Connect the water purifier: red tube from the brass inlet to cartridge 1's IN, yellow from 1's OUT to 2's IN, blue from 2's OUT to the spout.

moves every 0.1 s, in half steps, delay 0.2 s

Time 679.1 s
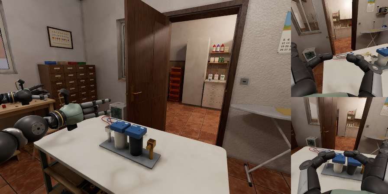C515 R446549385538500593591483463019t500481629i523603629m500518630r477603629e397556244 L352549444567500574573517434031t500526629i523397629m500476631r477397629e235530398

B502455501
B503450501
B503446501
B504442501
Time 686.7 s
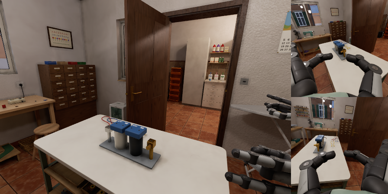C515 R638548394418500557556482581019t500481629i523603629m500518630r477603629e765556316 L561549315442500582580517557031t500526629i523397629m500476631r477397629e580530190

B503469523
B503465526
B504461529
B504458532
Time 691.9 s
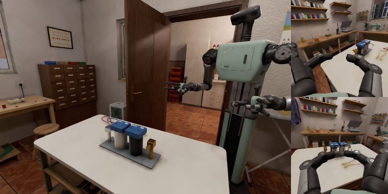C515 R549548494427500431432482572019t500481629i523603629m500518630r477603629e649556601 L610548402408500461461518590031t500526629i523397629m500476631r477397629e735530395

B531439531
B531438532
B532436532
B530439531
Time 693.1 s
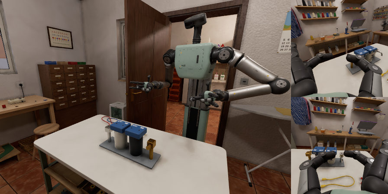C515 R483549495448500415416483552019t500481629i523603629m500518630r477603629e554556624 L566549422421500438439518577031t500526629i523397629m500476631r477397629e690530447

B508483509
B504490505
hold
hold
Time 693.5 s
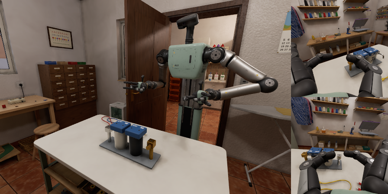C515 R475549494451500413414483549019t500481629i523603629m500518630r477603629e544556626 L560549424424500435436518575031t500526629i523397629m500476631r477397629e684530452

hold
hold
hold
hold
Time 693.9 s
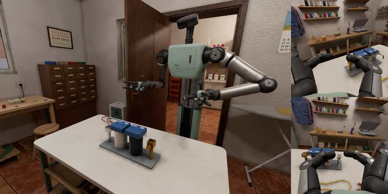C515 R476548494451500413414482549019t500481629i523603629m500518630r477603629e544556625 L561549424424500435436517575031t500526629i523397629m500476631r477397629e684530452

hold
hold
hold
R479510503503506497500
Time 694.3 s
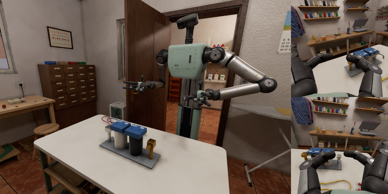C515 R475549494451500413414482549019t500481629i523603629m500518630r477603629e544556625 L560549424424500435436518575031t500526629i523397629m500476631r477397629e684530452

R451526504505514491500
R424542507508520485500
R404556511512526481500
R396560515513530479500
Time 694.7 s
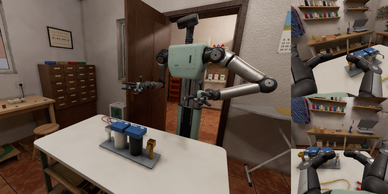C515 R468552494445504417417485554019t500481629i523603629m500518630r477603629e542559621 L561549424424500435436518575031t500526629i523397629m500476631r477397629e684530452

R396560520513534477500
R400558526510534474500
R400558529507536474500
R404560533505538473500e473522431
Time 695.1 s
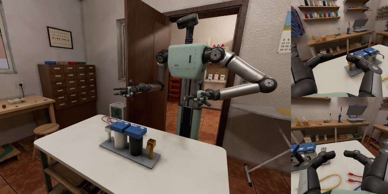C515 R445566498430522432430492571019t500481629i523603629m500518630r477603629e538565608 L560549424424500435436518575031t500526629i523397629m500476631r477397629e684530452

R410560535505538470500
R417556536505538470500
R423554539504540469500
R436552536501540469500
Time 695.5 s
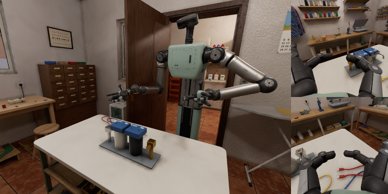C515 R424580505420540455451502587019t500481629i523603629m500518630r477603629e532569593 L560549424424500435436518575031t500526629i523397629m500476631r477397629e684530452

R444552533499540467500e455502428
R454550531498540466500e446496434
R464548529498542466500
R474546523497542468500
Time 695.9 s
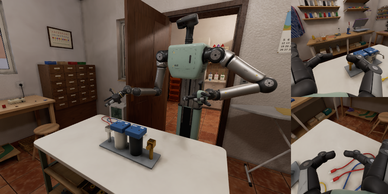C515 R410592513423560478481510598019t500481629i523603629m500518630r477603629e524570577 L561549424424500435436518575031t500526629i523397629m500476631r477397629e684530452

R483542517495540466500
R494538510494538465500
R503534505494538465500
R511532499494538465500e435468456
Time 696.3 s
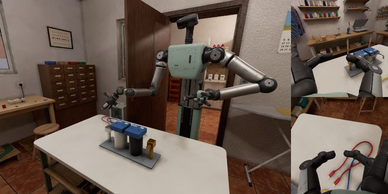C515 R405603517437578498514515598019t500481629i523603629m500518630r477603629e512566564 L560549424424500435436518575031t500526629i523397629m500476631r477397629e684530452

R517528493494538465500e436464457
R523524486492538464500e443460452
R531522477492536464500
R536520471492536464500
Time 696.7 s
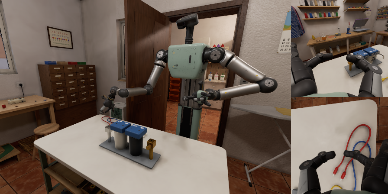C515 R409610516461592508545511589019t500481629i523603629m500518630r477603629e500559555 L560549424424500435436518575031t500526629i523397629m500476631r477397629e684530452

R542518465492536464500
R548522457492536461500
R548528457492532464500
R538528467496522475500
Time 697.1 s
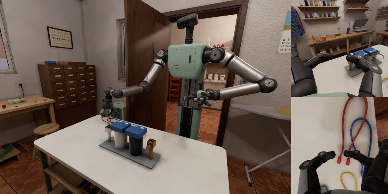C515 R418615509490599510570500572019t500481629i523603629m500518630r477603629e493550542 L560549424424500435436518575031t500526629i523397629m500476631r477397629e684530452

R523526480498512485500
R511516494498506493500
hold
hold
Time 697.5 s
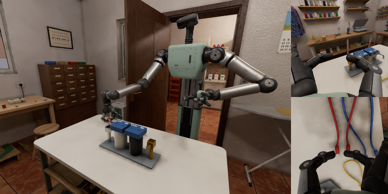C515 R426622502509599507579489561019t500481629i523603629m500518630r477603629e491545535 L560549423424500435436518575031t500526629i523397629m500476631r477397629e684530452

hold
R497514503
R493532505
R495536503
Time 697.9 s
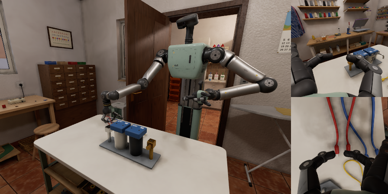C515 R426622502509599506579489561019t500481629i523603629m500518630r477603629e491544534 L561549424424500435436518575031t500526629i523397629m500476631r477397629e684530452

R496530504
R499528504
R500522503
hold
